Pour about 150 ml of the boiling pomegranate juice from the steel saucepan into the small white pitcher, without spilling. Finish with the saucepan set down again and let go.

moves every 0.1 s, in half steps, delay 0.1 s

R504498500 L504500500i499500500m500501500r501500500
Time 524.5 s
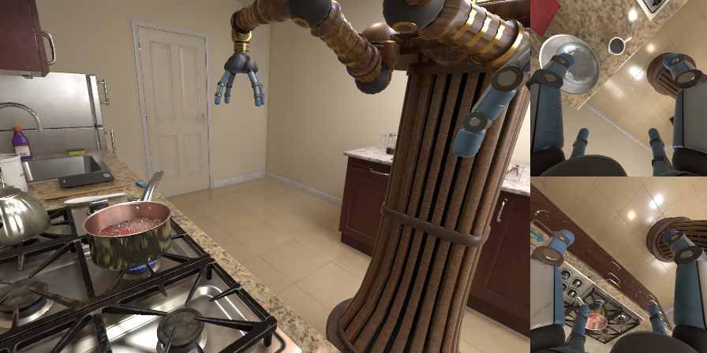C518 R480505523500600500564500423195t500390679i609500679m500609679r391500679e531442433 L572508290500600500436500577196t500610679i610500679m500390679r390500679e576452394

R502498497500498500500t500506500i494500500m500494500r506500500 Lt500494500i494500500m500506500r506500500
R499500493499496502500t500512500i489500500m500489500r511500500 L504500497501502503500t500488500i488500500m500512500r512500500
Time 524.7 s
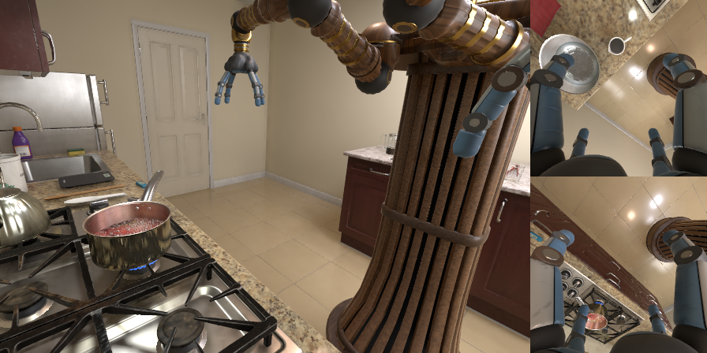C518 R480505523500600500564500423195t500391679i609500679m500609679r391500679e531442433 L572508290500600500436500577196t500610679i609500679m500391679r391500679e576452394

R493504487495492504500i489500500m500489500r511500500 L504502497502502505500t500489500i488500500m500512500r512500500
R488508480494488506500t500509500i489500500m500489500r511500500 L506502497503504506500t500491500i489500500m500511500r511500500
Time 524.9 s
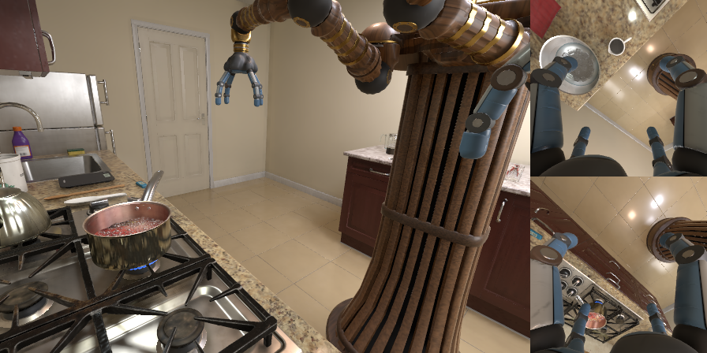C518 R479506521499600499565500424182t500399679i601500679m500601679r399500679e531442432 L572508290499600500437499578183t500601679i601500679m500399679r399500679e576452394

R481510473493482505500t500506500i489500500m500489500r511500500 L507504495503506506500t500494500i489500500m500511500r511500500
R476514466492478507500t500505500i489500500m500489500r511500500 L507506492504506509500t500495500i489500500m500511500r511500500
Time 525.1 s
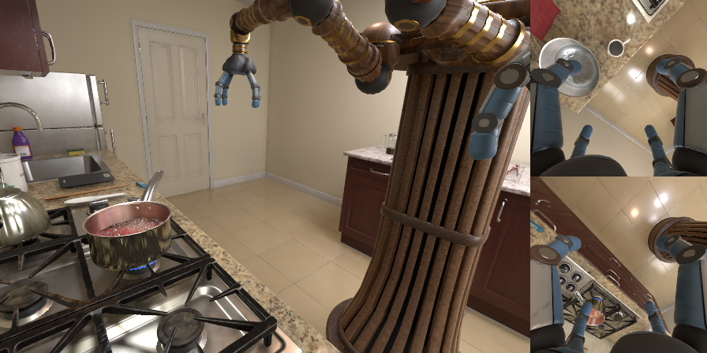C518 R477507519498600497570499428172t500404679i595500679m500595679r405500679e532441432 L573509290497600502439497579171t500596679i595500679m500405679r405500679e576451393

R473516462488476509500t500505500i489500500m500489500r511500500 L507508492507506513500t500495500i489500500m500511500r511500500
R474516460488476509500t500507500i489500500m500489500r511500500 L509510491508508514500t500493500i489500500m500511500r511500500
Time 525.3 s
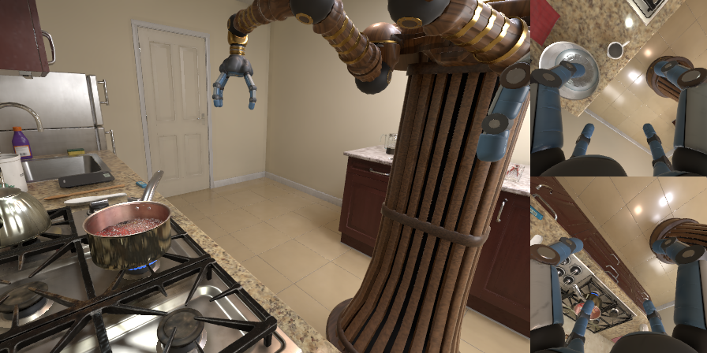C518 R474509515496600493576498435161t500407679i588500679m500588679r412500679e532440432 L573509289493600504441493580161t500593679i588500679m500412679r412500679e577450391

R473516462488476509500t500508500i489500500m500489500r511500500 L509512491507510516500t500492500i489500500m500511500r511500500
R471516461488474509500t500508500i489500500m500489500r511500500 L508512490507510516500t500491500i489500500m500511500r512500500
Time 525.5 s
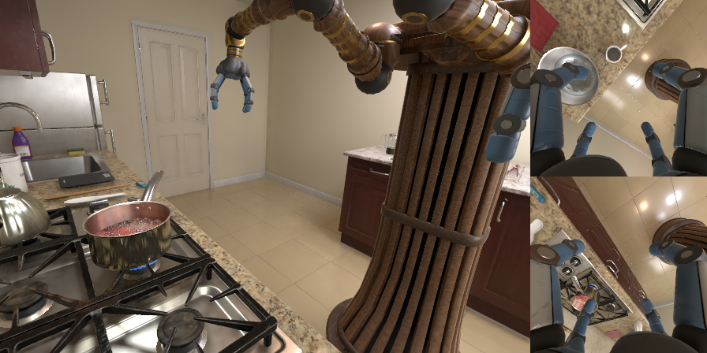C518 R470511510494599488582498443151t500412679i582500679m500582679r418500679e533439433 L573511288488599507444487582151t500589679i581500679m500419679r419500679e578449388

R470516460487474511500t500508500i489500500m500489500r511500500 L508512490507510516500t500491500i488500500m500512500r512500500
R470516460489474512500t500509500i489500500m500489500r511500500 L509512489507510516500t500491500i488500500m500512500r512500500
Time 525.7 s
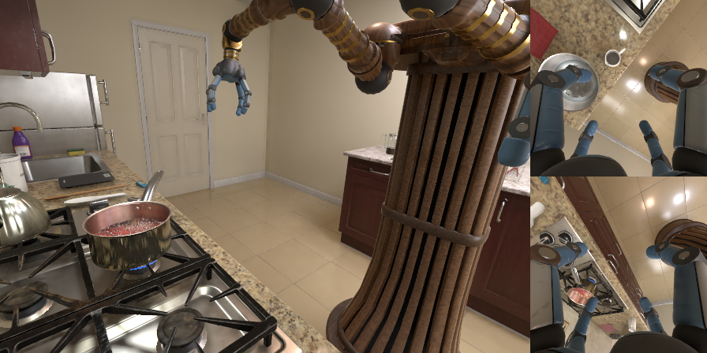C518 R466513506492598482587498451139t500417679i576500679m500576679r425500679e532438434 L573512287483598511448482584139t500583679i575500679m500425679r425500679e579448385

R471518461490476510500t500509500i488500500m500488500r512500500 L508512490507510516500t500491500i488500500m500512500r512500500e516490459
R472518459488476509500t500509500i488500500m500488500r512500500 L509512489506510517500t500491500i488500500m500512500r512500500
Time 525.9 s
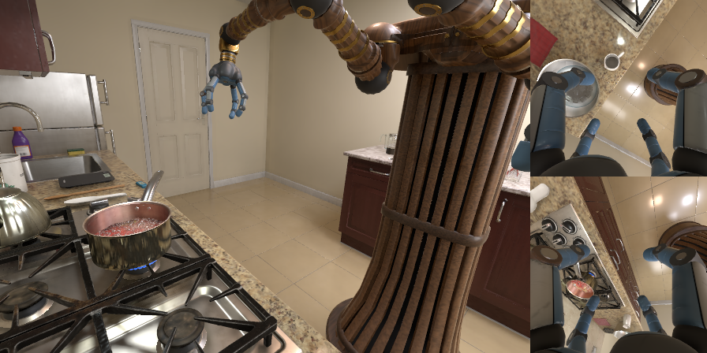C518 R463516501490597477592500461127t500422679i569500679m500569679r431500679e532437434 L573514286478596514453477585126t500577679i568500679m500432679r432500679e580447382

R471516461488474509500t500509500i488500500m500488500r512500500 L508510490506510517500t500491500i488500500m500512500r512500500
R471516461488474509500t500511500i487500500m500487500r513500500 L509512491509510517500t500489500i488500500m500512500r512500500
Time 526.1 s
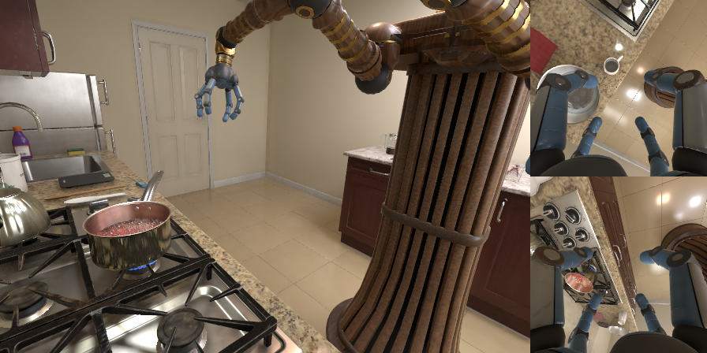C518 R459518496490595472595501470115t500428679i562500679m500562679r438500679e531437435 L574515285472594517458472586113t500572679i561500679m500439679r439500679e582445378

R471518461488476509500t500512500i494500500m500494500r506500500 L508512490509512517500t500488500i494500500m500506500r505500500
R470518460487476511500t500512500i494500500m500494500r506500500 L509512489507512516500t500488500i494500500m500506500r506500500
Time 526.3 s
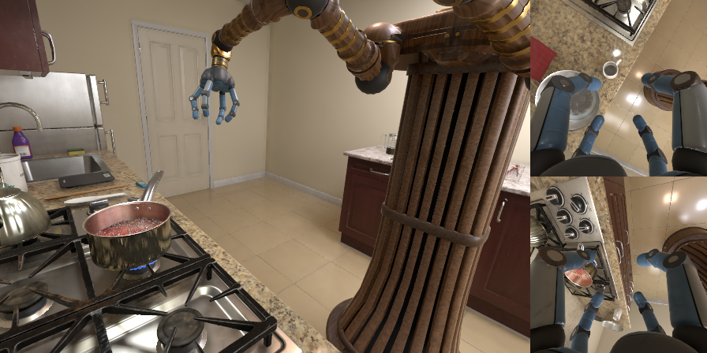C518 R455520492490594467598503479101t500434679i555500679m500555679r445500679e530437437 L574517284467592522464466587100t500565679i554500679m500446679r446500679e584445374

R470516463487476511500t500513500i496500500m500496500r504500500 L508512490507510516500t500487500
R470516463488474509500t500503499i494500499m500494499r506500499 L508512490507510516500t500497499i493500499m500507499r507500499
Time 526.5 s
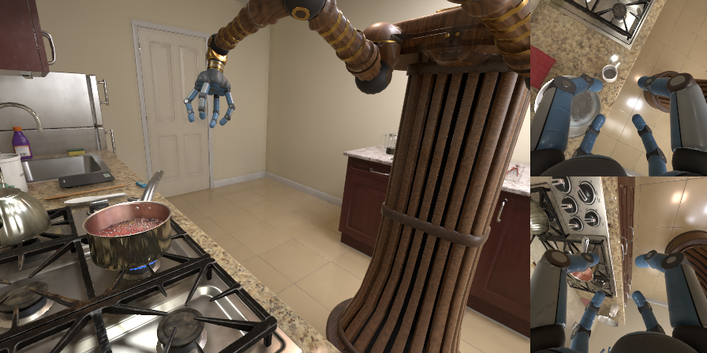C518 R452522487490592461599506489091t500442679i553500679m500553679r447500679e528437438 L574518283463589526470462587090t500558679i552500679m500448679r448500679e586445369

R470518463488474509500t500511496i481500494m500481494r519500494 L508512490507510516500t500489496i481500494m500519494r519500494
R470518463488476509500t500504500i499500500m500499500r501500500 L508514490509510517500t500498500i499500500m500501500r501500500
